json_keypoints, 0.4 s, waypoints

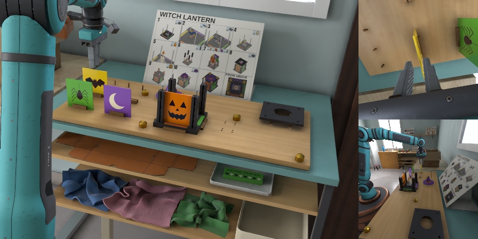R 761 233 142, 3 0 -100, -100 -6 -3, 18. Camera -422 -457 607, 86 27 -44, 33 -94 7
{"arm": {"points": [757.6, 232.6, 261.5, 780.5, 234.0, 142.2, 742.5, 231.8, 141.0]}}

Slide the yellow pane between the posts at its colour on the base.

{"arm": {"points": [753.8, 231.0, 219.4, 778.6, 232.3, 100.4, 740.6, 229.8, 98.6]}}
